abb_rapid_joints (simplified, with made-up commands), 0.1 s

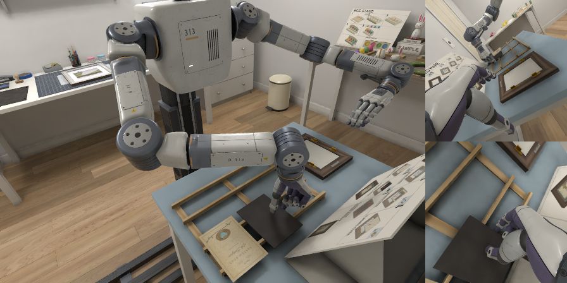R joints 60 21 -74 78 69 -79 -36, 543 -71 31, -1 -43 -90, 1 90 -43, 19, tips 15 24 125, 16 71 125, 6 43 74, -10 40 66, -21 39 60. L joints 40 57 -40 58 127 -95 -102, 498 390 98, -1 -42 -91, 2 91 -42, 96, tips 15 12 123, 21 -103 125, 4 -106 125, -12 -106 122, -28 -104 102. Torso joints 726. Base. Camera 813 -448 571, -69 45 -57, 59 80 -7
T_ROB_R: MoveAbsJ [60.4,21.1,-74.1,78.1,69.4,-78.8,-36.3], v10, fine, tool0;
T_ROB_R: g_MoveTo 18.5;
T_ROB_R: Set_thumb [15.0,23.5,124.5];
T_ROB_R: Set_index [15.6,71.0,125.2];
T_ROB_R: Set_middle [6.3,43.2,74.2];
T_ROB_R: Set_ring [-9.7,39.8,66.3];
T_ROB_R: Set_little [-21.2,38.9,59.6];
T_ROB_L: MoveAbsJ [40.2,56.8,-39.9,57.9,127.0,-94.8,-102.1], v10, fine, tool0;
T_ROB_L: g_MoveTo 96.0;
T_ROB_L: Set_thumb [15.5,12.1,123.1];
T_ROB_L: Set_index [20.7,-103.4,125.0];
T_ROB_L: Set_middle [4.0,-106.4,124.9];
T_ROB_L: Set_ring [-12.1,-106.2,121.9];
T_ROB_L: Set_little [-28.2,-104.5,102.2];
Set_torso [725.8];
Set_base [0.0,0.0,0.0];

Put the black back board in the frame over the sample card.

T_ROB_R: MoveAbsJ [61.4,19.9,-75.8,77.0,67.7,-81.0,-35.2], v80, fine, tool0;
T_ROB_R: g_MoveTo 18.4;
T_ROB_R: Set_thumb [15.1,23.6,124.5];
T_ROB_R: Set_index [15.5,70.7,125.2];
T_ROB_R: Set_middle [6.2,43.5,73.8];
T_ROB_R: Set_ring [-9.7,39.8,66.5];
T_ROB_R: Set_little [-21.0,39.0,59.1];
T_ROB_L: Set_thumb [15.5,12.1,123.2];
T_ROB_L: Set_index [20.6,-105.6,124.2];
T_ROB_L: Set_middle [4.1,-106.6,124.9];
T_ROB_L: Set_ring [-12.0,-105.9,121.9];
T_ROB_L: Set_little [-28.3,-104.2,102.5];
Set_base [0.0,0.1,0.0];
